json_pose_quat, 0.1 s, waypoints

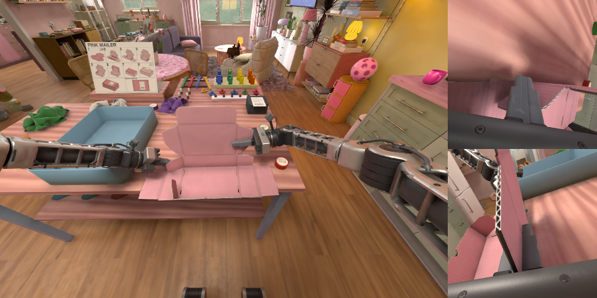R 542 -41 929, -3 99 -14, 99 2 -10, 2. L 519 221 837, 41 -65 -64, 0 -71 71, 0. Base. Head 0 45. Camera 120 0 1318, 71 0 -71, 0 -100 0
{"right": {"position": [0.542, -0.041, 0.929], "rotation": [0.495, -0.552, -0.513, -0.433], "gripper": 0.002}, "left": {"position": [0.519, 0.221, 0.837], "rotation": [0.375, 0.902, 0.080, 0.195], "gripper": 0.000}, "base": [0.000, 0.000, 0.000], "head": [0.001, 0.787]}

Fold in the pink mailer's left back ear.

{"right": {"position": [0.538, -0.040, 0.916], "rotation": [0.498, -0.556, -0.511, -0.426], "gripper": 0.000}, "left": {"position": [0.492, 0.203, 0.844], "rotation": [0.359, 0.906, 0.145, 0.171]}, "base": [0.000, 0.000, -0.001], "head": [0.019, 0.787]}
